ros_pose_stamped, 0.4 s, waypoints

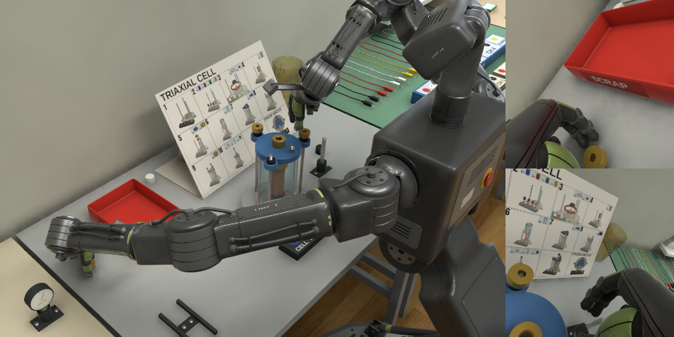R 374 9 233, 4 -5 -100, 76 -65 6, 20, tips 20 38 121, 24 73 125, 6 73 125, -10 40 66, -22 39 60. L 563 525 15, 0 -1 -100, -87 50 0, 38, tips 15 -20 124, 24 -73 125, 6 -73 125, -10 -40 66, -22 -39 59. Base. Camera -288 909 965, 53 -59 -62, -74 -67 1
right_pose: {position: {x: 0.3740, y: 0.0095, z: 0.2331}, orientation: {x: 0.907, y: 0.419, z: 0.008, w: 0.032}}
right_gripper: {position: 0.0197}
right_thumb: {thumb_x: 0.0195, thumb_y: 0.0385, thumb_z: 0.1211}
right_index: {index_x: 0.0240, index_y: 0.0729, index_z: 0.1252}
right_middle: {middle_x: 0.0062, middle_y: 0.0735, middle_z: 0.1254}
right_ring: {ring_x: -0.0099, ring_y: 0.0399, ring_z: 0.0662}
right_little: {little_x: -0.0215, little_y: 0.0387, little_z: 0.0595}
left_pose: {position: {x: 0.5634, y: 0.5250, z: 0.0146}, orientation: {x: 0.501, y: -0.865, z: 0.002, w: 0.004}}
left_gripper: {position: 0.0378}
left_thumb: {thumb_x: 0.0150, thumb_y: -0.0204, thumb_z: 0.1243}
left_index: {index_x: 0.0239, index_y: -0.0730, index_z: 0.1252}
left_middle: {middle_x: 0.0063, middle_y: -0.0735, middle_z: 0.1251}
left_ring: {ring_x: -0.0099, ring_y: -0.0401, ring_z: 0.0658}
left_little: {little_x: -0.0216, little_y: -0.0388, little_z: 0.0594}
base: {forward: 0.0000, left: 0.0000, turn_left: 0.000}

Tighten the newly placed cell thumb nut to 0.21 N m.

right_pose: {position: {x: 0.3571, y: 0.0133, z: 0.2268}, orientation: {x: 0.900, y: 0.435, z: -0.006, w: 0.028}}
right_gripper: {position: 0.0613}
right_thumb: {thumb_x: -0.0026, thumb_y: -0.0028, thumb_z: 0.1204}
right_index: {index_x: 0.0235, index_y: 0.0731, index_z: 0.1253}
right_middle: {middle_x: 0.0061, middle_y: 0.0742, middle_z: 0.1259}
right_ring: {ring_x: -0.0100, ring_y: 0.0400, ring_z: 0.0655}
right_little: {little_x: -0.0213, little_y: 0.0387, little_z: 0.0596}
left_pose: {position: {x: 0.5619, y: 0.5252, z: 0.0151}, orientation: {x: 0.501, y: -0.865, z: 0.003, w: 0.003}}
left_gripper: {position: 0.0376}
left_thumb: {thumb_x: 0.0151, thumb_y: -0.0199, thumb_z: 0.1243}
left_middle: {middle_x: 0.0062, middle_y: -0.0731, middle_z: 0.1253}
left_ring: {ring_x: -0.0100, ring_y: -0.0403, ring_z: 0.0652}
left_little: {little_x: -0.0214, little_y: -0.0388, little_z: 0.0594}
base: {forward: 0.0002, left: -0.0001, turn_left: 0.000}
